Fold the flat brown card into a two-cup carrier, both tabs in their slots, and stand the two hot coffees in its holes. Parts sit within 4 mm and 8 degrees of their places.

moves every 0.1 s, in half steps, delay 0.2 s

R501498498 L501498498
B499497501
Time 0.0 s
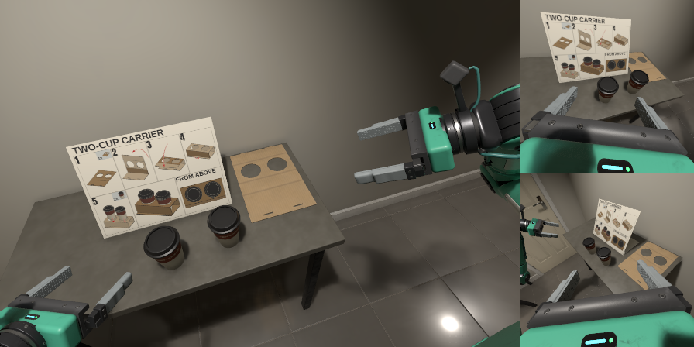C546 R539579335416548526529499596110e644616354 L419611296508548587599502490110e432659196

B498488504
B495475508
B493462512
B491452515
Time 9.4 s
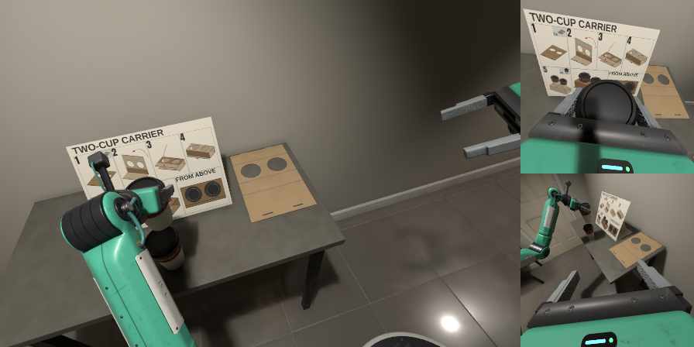C546 R588579348413548513514499599110e689616382 L421611343485561578598500519092e477634243

L401532465499486502500
L405544467501486503500
L412554467502486501500
L422566469500488500500
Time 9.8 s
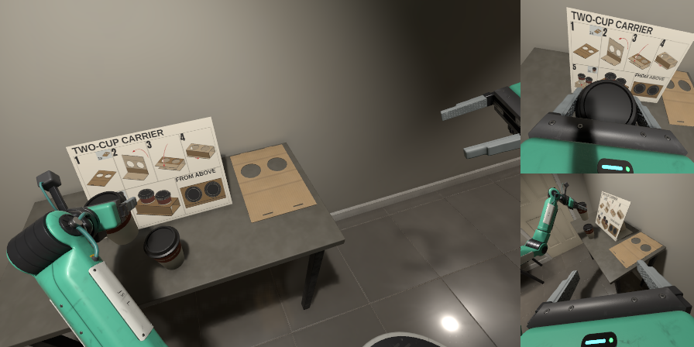C546 R588579348413548513514499599110e689616382 L400617335477561576596500528092e475630242

L438574474500490500500
L457580482499492502500e509512508
L479580489e513522509
L493578496
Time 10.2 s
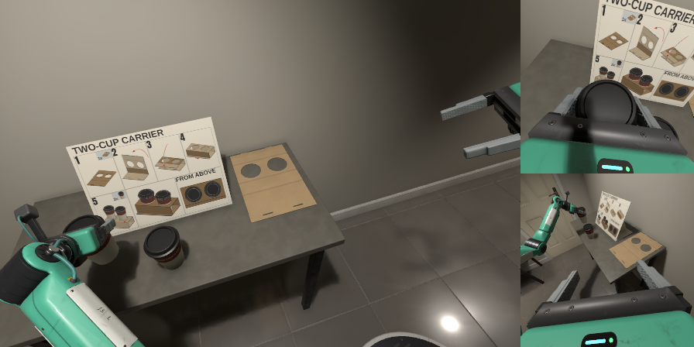C546 R588579348413548513514499599110e689616382 L385633330472560575594500535092e475630241

L501568498
L504554498
L506538499
L504526498
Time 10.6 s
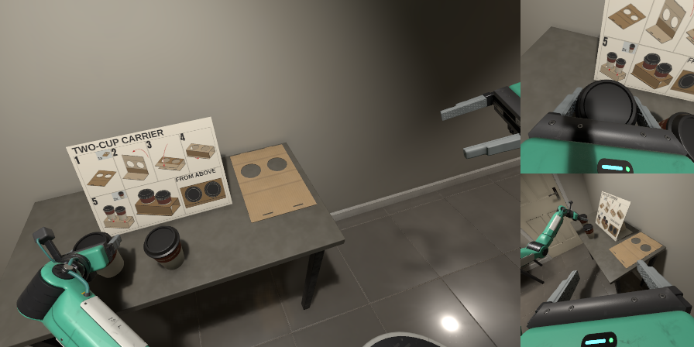C546 R588579348413548513514499599110e689616382 L384648330472560574594501535092e478635241

L503512499
L503504499
hold
hold
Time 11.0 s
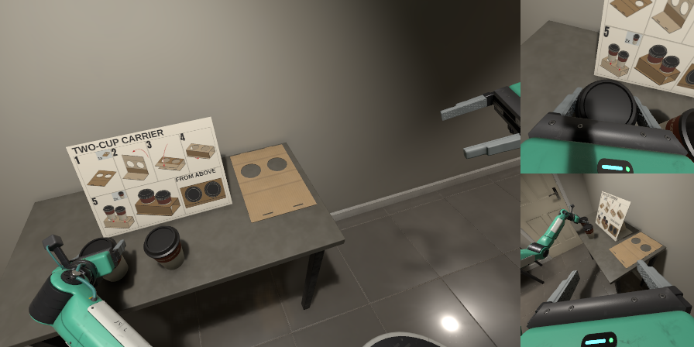C546 R588579348413548513514499599110e689616382 L384652330471560574594501535092e478636241

hold
L503496499
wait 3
L503496499502500501519
hold
hold
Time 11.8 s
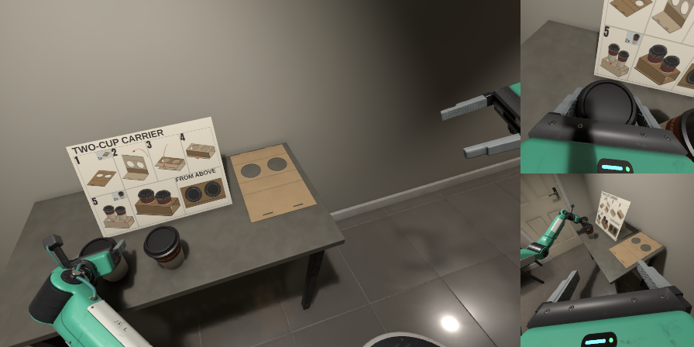C546 R588579348413548513514499599110e689616382 L384652330472560574594501535094e478636241

hold
R502500501497500501460 L505496496
R500502504492498502460 L508492488
R496508509482496502460 L512482477
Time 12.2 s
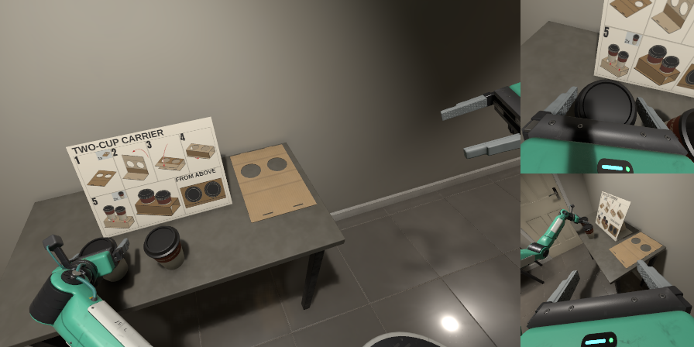C546 R588579349413548513514500599107e689617382 L384652330471560575594501535110e478636241

R490514515467492503460 L518468461
R486520522456490502473 L523454450
R482524529446490503500 L525442443
R479526532438492500500 L529438447502504497500e498500456
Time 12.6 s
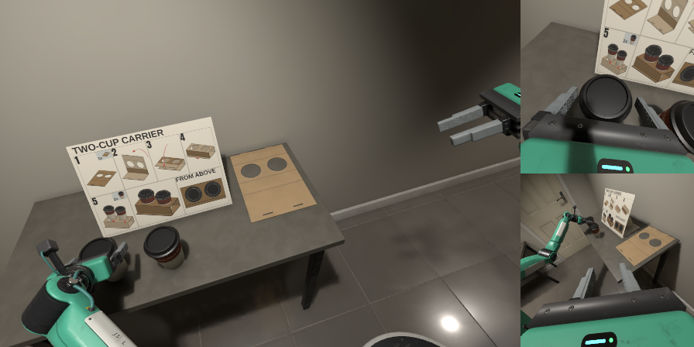C546 R585582352412548498509521597040e691624379 L387647322471560575593501536110e478638232

R480526535436494499500 L534440462503510495500e497496472
R480526535436496496500 L541448484505516492460e498496489
R482524536436498492500 L551462509510522488460
R481524537437500490500 L561470530513526484460
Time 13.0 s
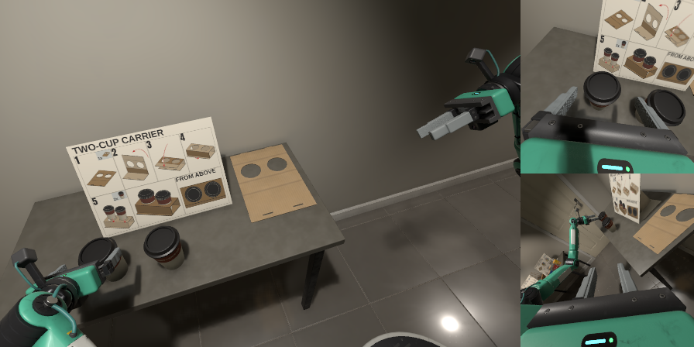C546 R581588359414542472505562578040e690635374 L394635315477559577595497530107e478638225

R481524537437502490500 L571476546509526482473
R481524537436504489500 L580476557506526480500
R482522539438506486500 L588478562500522478500e503498550
R479522539438506486500e475522486 L592480564494514480500e505500551
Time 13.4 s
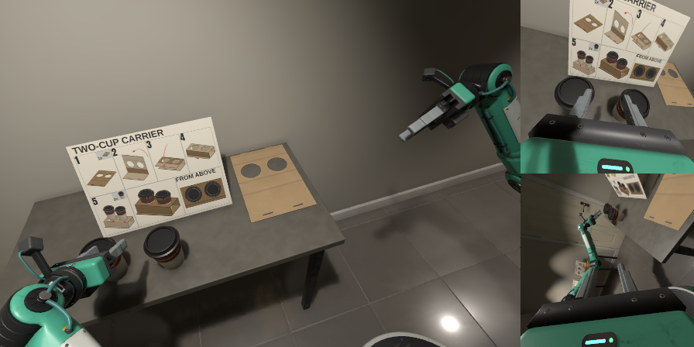C546 R576593367416531455512590541040e686641371 L407630323499555583598483512058e478638229

R479524539438506486500e475524486 L594484565486506481500e506500547
R481524540439506484500e477522488 L591488566480500483500e504498545
R480524542439508484500 L589492565476492485500e503494550
R478524541439508484500 L584496562473488487500e505492551
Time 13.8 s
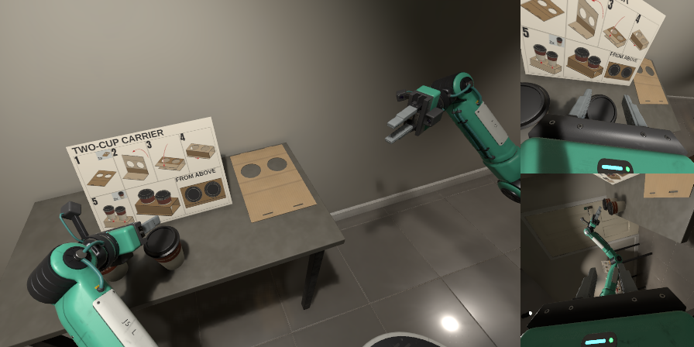C546 R571599376417518447523597497040e682646368 L426627337512561578595470509058e479638238

R478526541437508483500 L581500559470484490500e505488558
R477526542440508483500 L576502559469480492500e508486562
R476528544440510483500 L573504559468478494500e510484569
R476528544437510483500 L571508560470478495500
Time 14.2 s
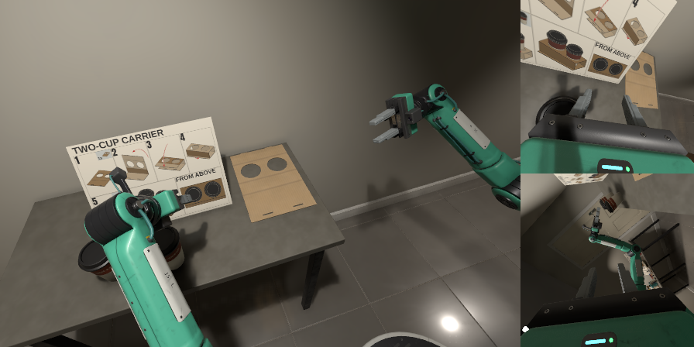C546 R566604385415504447533582454040e678649366 L442628351509576565590466526058e480636249

R476530544437508483500 L571512560471478498500
R475530543439508484500 L570516562471478500500
R473532545439508484500 L569520566471478500500
R473534545438510486500 L570524569475480503500e527468580
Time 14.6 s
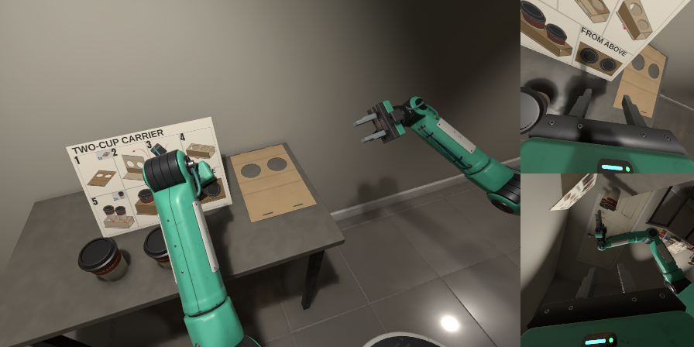C546 R560611395412492453538548421040e675651364 L457631364502588548584472548058e484632264

R472534546438508486500 L568528572478484505500e528466575
R472536544438508486500 L565534573481488507500e525462568
R471538545438508486500 L560538577487492508500e531468566
R469540544438508486500 L558540580495496511500
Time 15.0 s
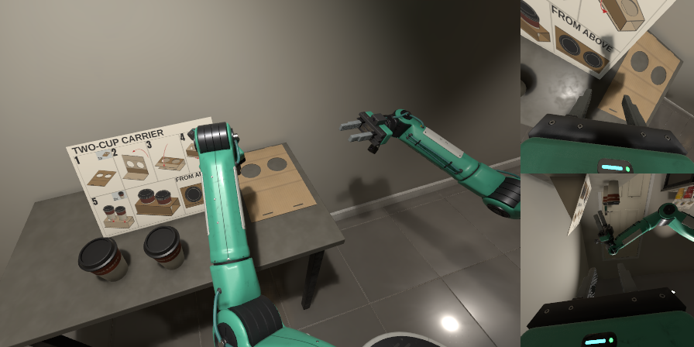C546 R554619405408482464535504407040e672653363 L470637379494595531577484561058e489626279

R469540544438508486500 L552544581501502513500
R468542546437508488500 L549548582506508516500
R466546545438508489500e464502496 L544550583512514518500
R465548544437508488500e463500498 L540552581517520518500
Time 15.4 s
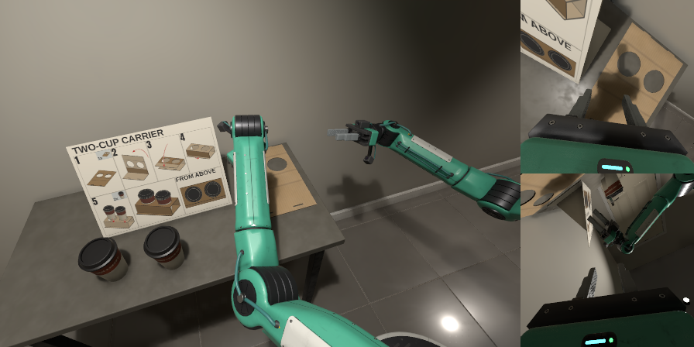C546 R548628415405478479529458414040e667654362 L481647397486594530578492562058e498623292

R466548545438508486500e467494503 L534550577520522517500
R465550547438508486500 L530548572524524518500e525506516
R465554547439508484500 L526544567527526517500e518508509
R468552546442510484500 L518538557526526515500
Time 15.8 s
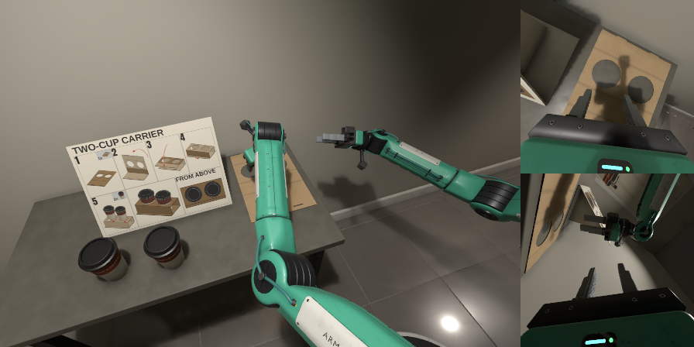C546 R540639425402481494519422440040e661653362 L489658414479587544587496549058e506624298

R473546542448510485500 L515534548523524512500
R480538535457508486500 L513526539521520511500
R486526525470506490500 L508516524516514508500
R493514515483504494500 L504510512509508504500
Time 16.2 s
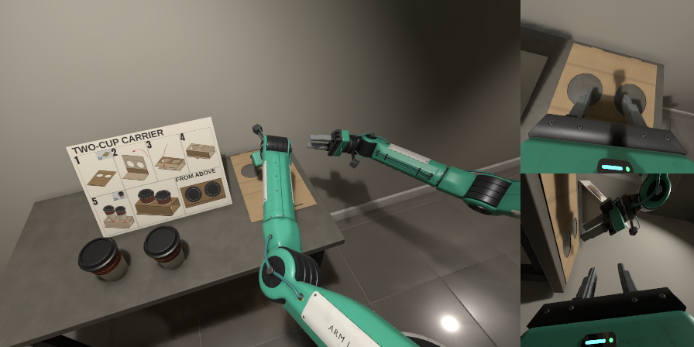C546 R534649434401491506507404474040e656649365 L492665425480577560594499533058e509627299

R497506505 L502502504
hold
hold
hold
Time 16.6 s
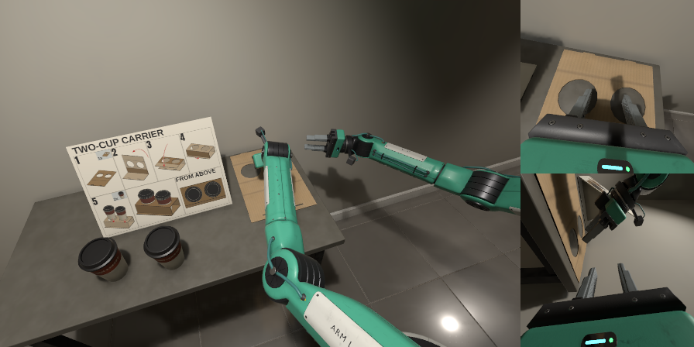C546 R533651437400494508504402482040e654647366 L492667427480574564595500530058e510628299

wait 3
R502496494
R500494493
hold
hold
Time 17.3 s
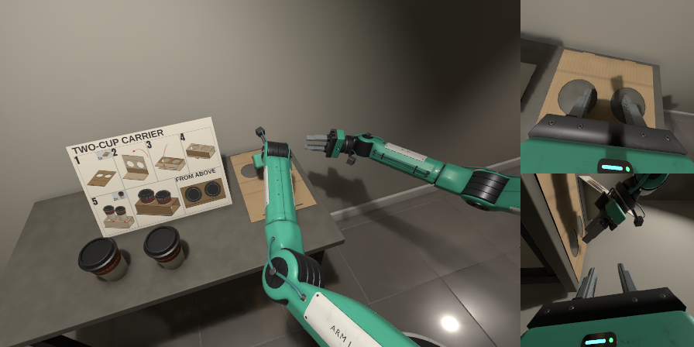C546 R533651436400494508504402481040e655647366 L492667427480574564595500530058e510628298

hold
L500498496
L499502494
L499508494
L498510496
L499510497
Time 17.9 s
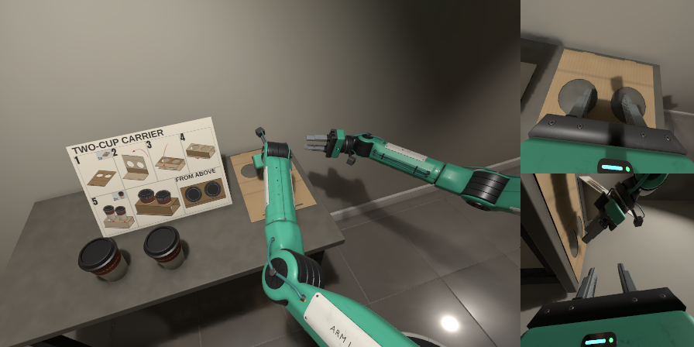C546 R533651436400494508504402481040e655647366 L492668427480574564595500530058e510629298

L500510496502502501500
L500508496
L499508494
L499508494
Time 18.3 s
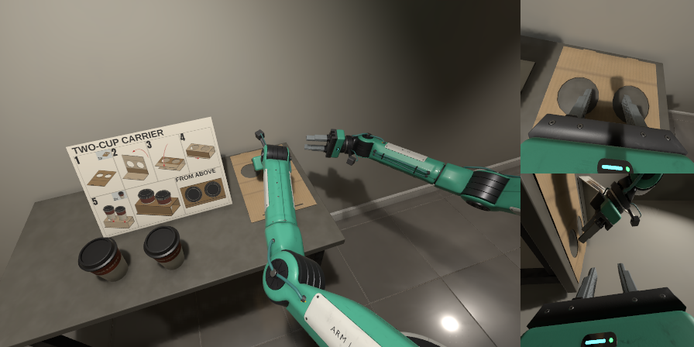C546 R533651436400494508504402481040e655647366 L492670426481574565596500529058e510630297

L500510496
L499510497
L501510498
L501498498
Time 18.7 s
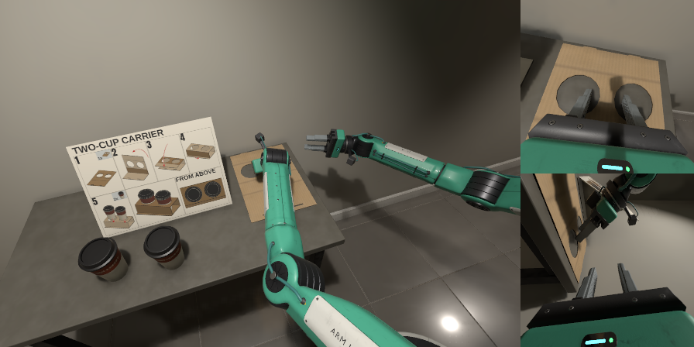C546 R533651436400494508504402481040e655647366 L491672426480574565596500529058e510631297

hold
hold
L501498498500500500500
hold
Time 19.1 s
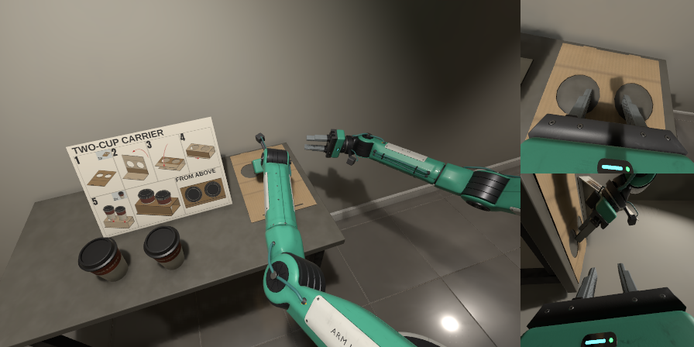C546 R533651436400494508504402481040e655647366 L491672426480574565596500529058e510630297

hold
L501498498500500500486
L499500497500500500460
L501500498500500500460
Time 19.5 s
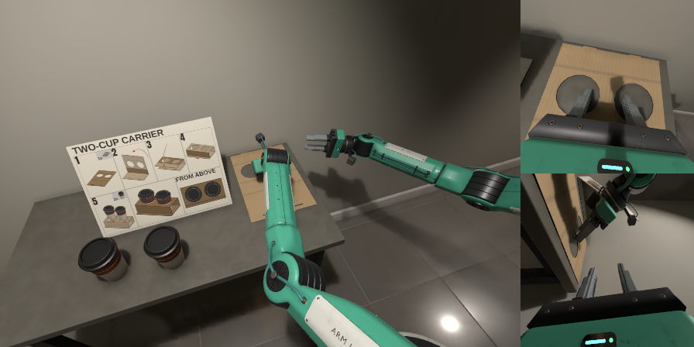C546 R533651436400494508504402481040e655647366 L491672426480574565596500529057e510630297

L499500497500500500470
hold
L500498496
L500492496
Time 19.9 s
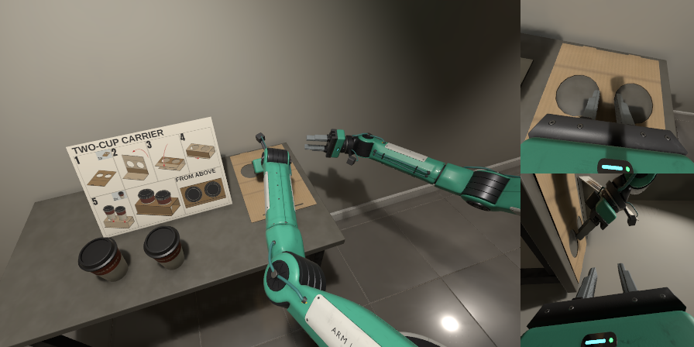C546 R533651436400494508504402481040e655647366 L491672426480574565596501529029e510630298

L502482494503500499500
L507466490504502500500
L511456479506504502500
L518446464508506503500
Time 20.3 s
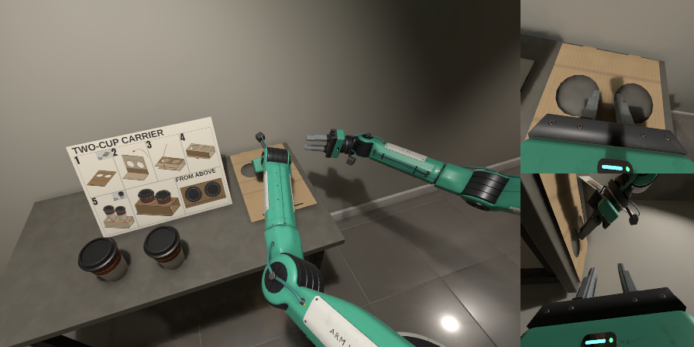C546 R533651436400494508504402481040e655647366 L492669425480573566596500529029e508631296

L523442453511508502500
L525442450509510501500
L526444452509510501500
L520456465506506502500
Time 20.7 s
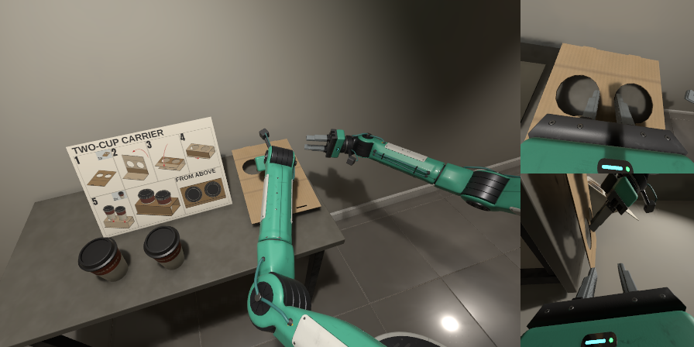C546 R533651436400494508504402481040e655647366 L496658417482568571597501524029e500634286

L511468479504504500500
L505480492
hold
hold
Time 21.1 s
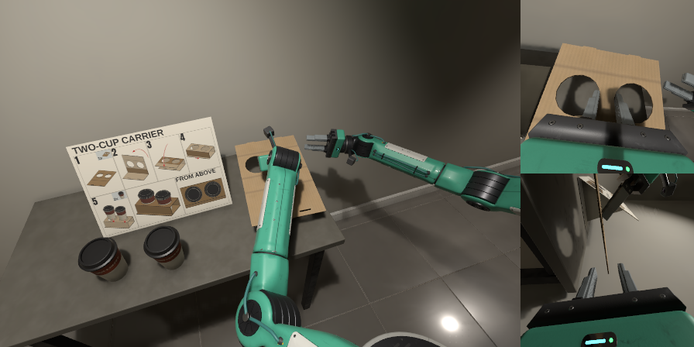C546 R533651436400494508504402481040e655647366 L499651412484565574598500520029e496635281

hold
R489498498
R477498499
R458498502
R449498505
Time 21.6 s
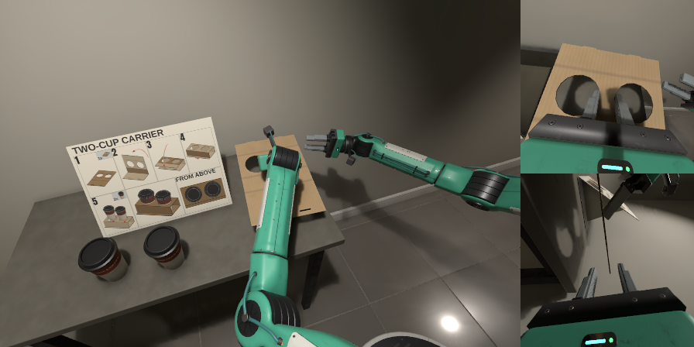C546 R532651436400494508504402481040e652646366 L499651412484565574598500520029e496635281

R444496502
R450496501498500499500
R462494499 L502498497
R477494499
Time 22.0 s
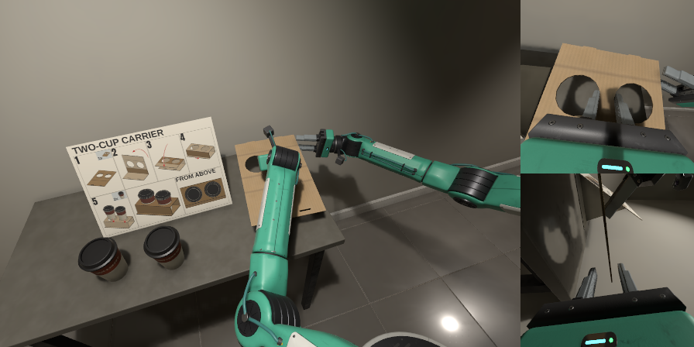C546 R521651437400494508504402481040e639641366 L499651412484565574598500520029e496635281

hold
hold
hold
R502498497500500500460
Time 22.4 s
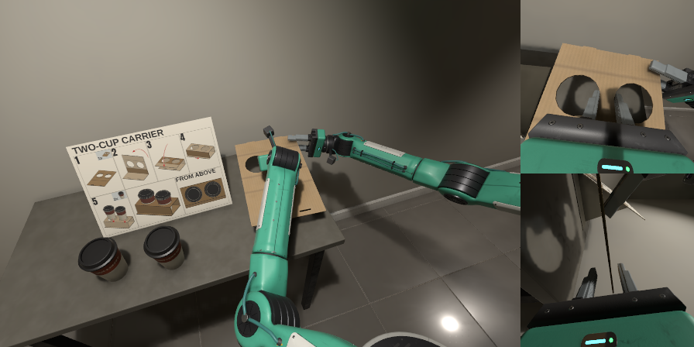C546 R516651437400495508504402482040e635638366 L499651412484565574598500520029e496635281

hold
hold
hold
hold
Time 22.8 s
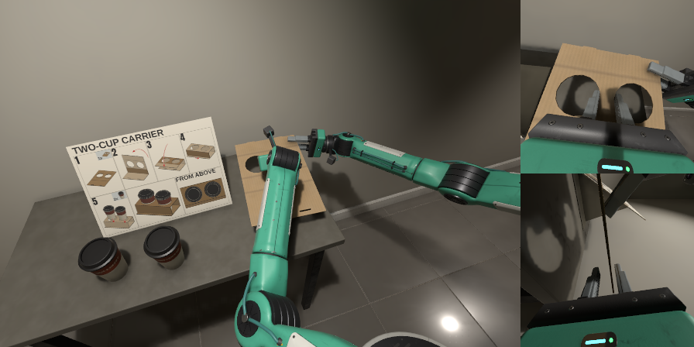C546 R516651437400495507504402482007e635638366 L499651412484565574598500521029e496635281

hold
hold
hold
L503486495
L503474492500502500500
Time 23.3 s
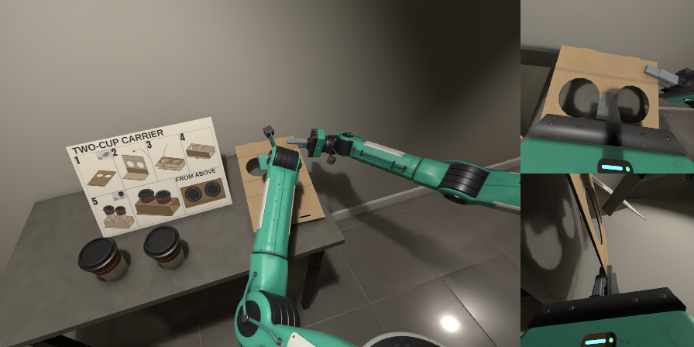C546 R516651437400495507504402482002e635638366 L499651412484565574598500520000e496635281

R503494495502500501500 L501466484500508500500
R503492495 L497468475498520499500
R502490494506500502500 L493484462497538498500
R503486492509500501500 L490504453494552498500
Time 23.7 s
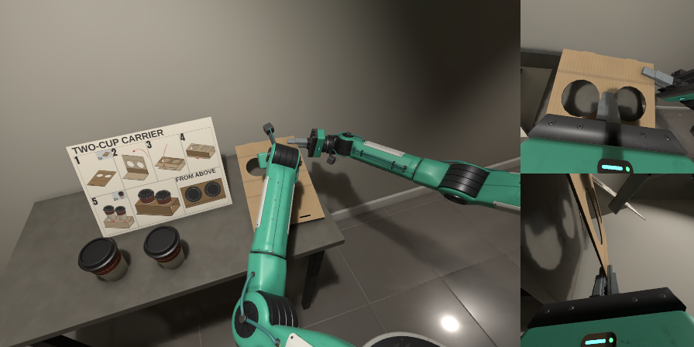C546 R516651437400494507504402481002e635639366 L499646410488565575599500516000e493633279

R504486491511500502500 L488520445492560497500
R505484492509500504500 L486522441492564495500
R503484492509500504500 L483524434493566493500
R504486493509500504500 L481522430494568494500e492498487
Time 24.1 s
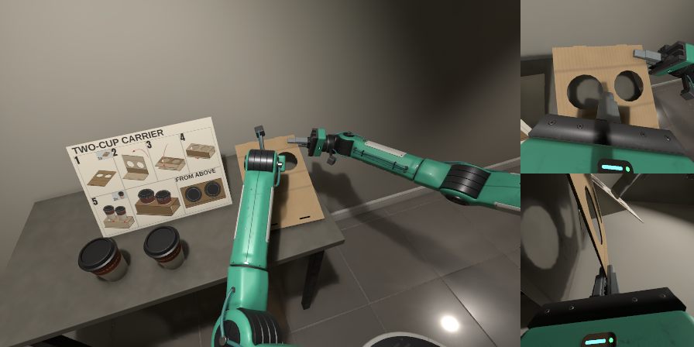C546 R516649436400493507505403475002e636640365 L497648400516569571598498479000e485630270

R505486492509500504500 L478524424494568494500e498498496
R505486492509500504500 L477526418495566492500e500494504
R504486493509500501500 L472530408495566492500e498490506
R502490494506500502500 L468534406495562492500
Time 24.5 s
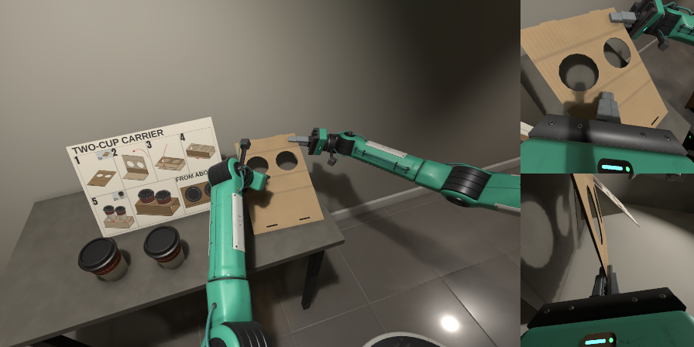C546 R517646435401490507507405469002e637641365 L492653386549570552577493437000e483629267

L474536419497550493500
R502494497503500502500 L483538441499536494500
R504486493512500503500 L495536468499520497500
R507480490523500505500 L502528489
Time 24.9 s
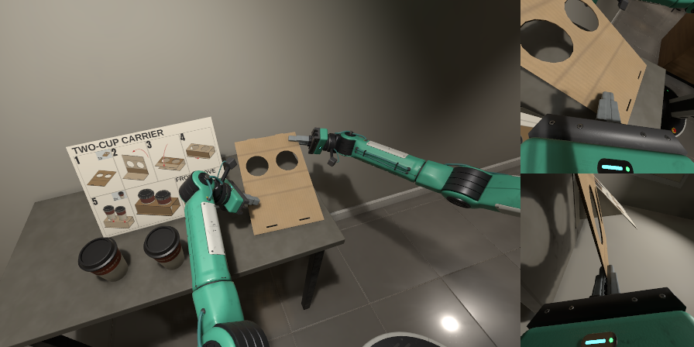C546 R517645434401489506508407465002e638641365 L486660369568568528547489412000e482628267

R508474484533500507500 L506520499499502502500
R509470479541500510500 L504514500
R510470473543500514500 L503514499
R508470469543498514500 L502516501
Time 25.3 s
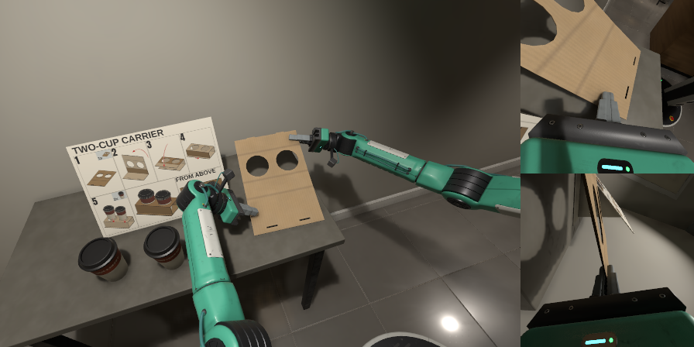C546 R517641432401485504511415448002e639643364 L486665366570567523541488410000e483629267

R510472466545498512500 L502518501
R511476462545500512500 L502518501
R512480460545500512500 L503522499
R512482460542498513500 L503522499
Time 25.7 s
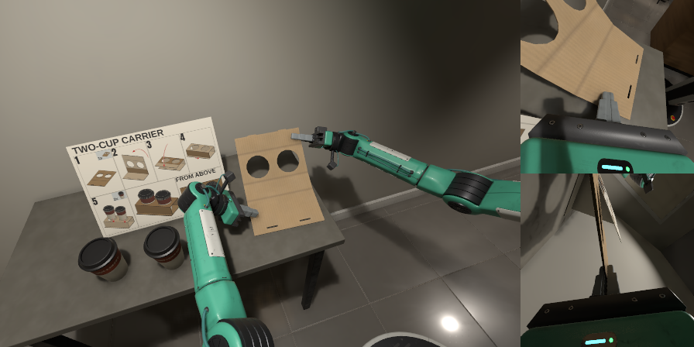C546 R519636426403478498516437424002e640647361 L486668367570567523541488410000e484629269

R509486468533498512500 L503520499
R508488477525498509500 L503518499
R506490487
hold
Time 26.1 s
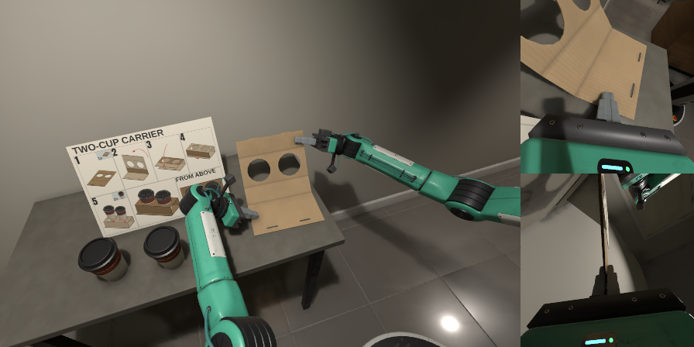C546 R520633419404473490520461410002e641650359 L486671367571567524541488410000e485630269

hold
hold
R506494494507498504500 L504514498
R508490488515498507500 L504516498
R510486478525500509500
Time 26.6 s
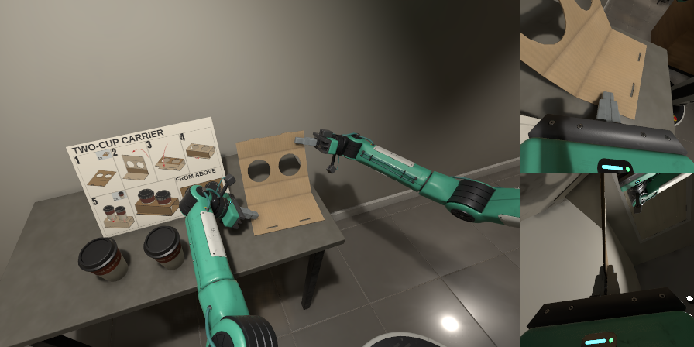C546 R520633418404473489520464409002e641650359 L486671367571567523541488410000e485630270

R511484469533500512500
R512484463537498512500e500512488
R514484459540498512500e500514488
R514488459540498512500e502512489
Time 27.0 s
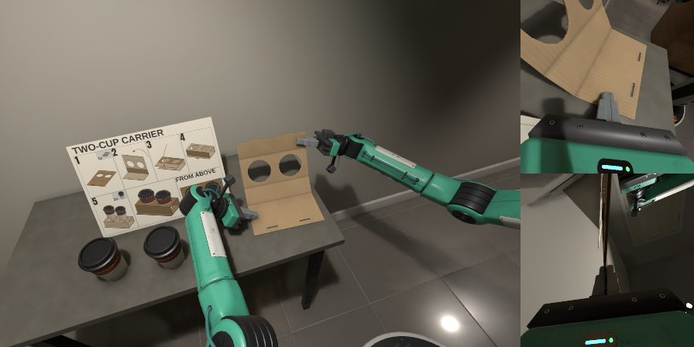C546 R521630413406471484521482404003e643652358 L486671367571566524541489410000e485630270

R513492461540498512500e501508491
R513494461543498511500e500508493
R513496461543498511500
R512498463543498511500
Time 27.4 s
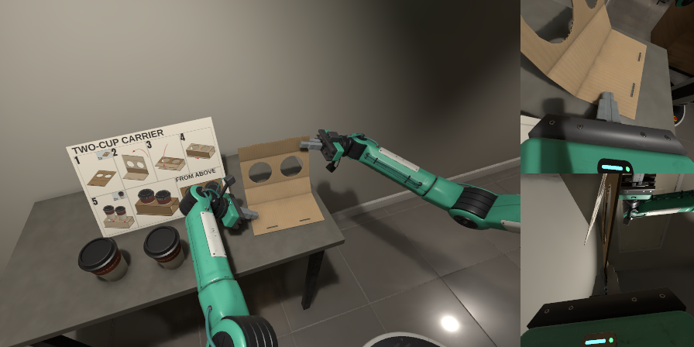C546 R523627404407471476522511403003e644655356 L486671367571566524541489410000e485630270

R513500465541498510500
R513504465540498512500
R513506465541496510500
R513508465543496511500
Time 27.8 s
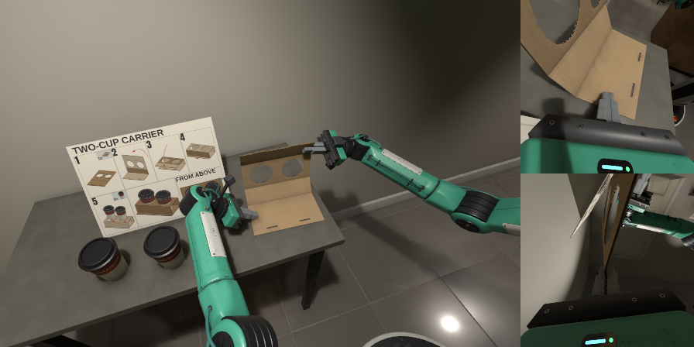C546 R525627397409473468520540410003e646657354 L486671367571566524541489410000e485630270

R513508468543498511500
R512510470541498510500
R511510472541498510500
R511514472541498510500
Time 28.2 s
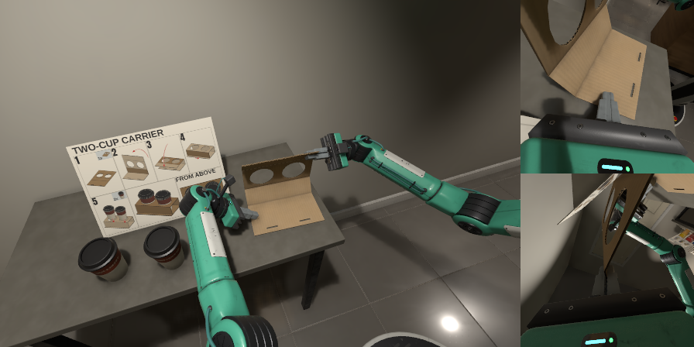C546 R527628389411477460516565426003e648658353 L486671367571566524541489410000e485630270

R511514472543498511500
R511516472541498510500
R510516473541498510500
R511518476542498508500e504504498
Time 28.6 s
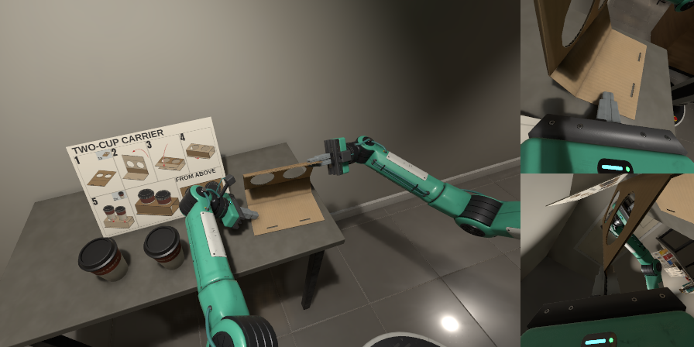C546 R528631384412484455511584447003e650660353 L486671367571566524541489410000e485630270

R510518478544498509500e504502498
R510520478542498508500e508502498
R510522478541498510500e510502499
R510522480541498510500e510502499
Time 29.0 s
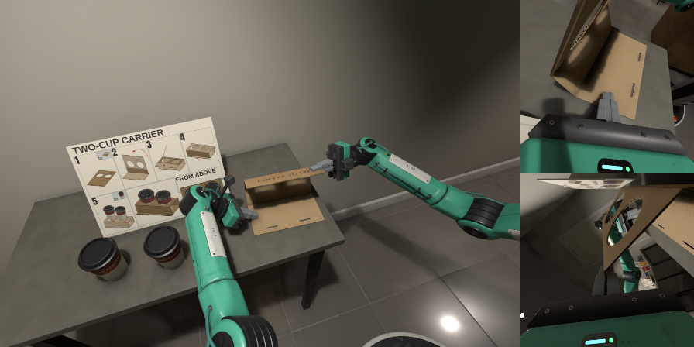C546 R529634378413492451506596474003e651661352 L486671367571566524541489410000e485630270

R508522484542498508500e509502501
R510522485542498508500e509502501
R510524485542498508500
R509524487541498510500
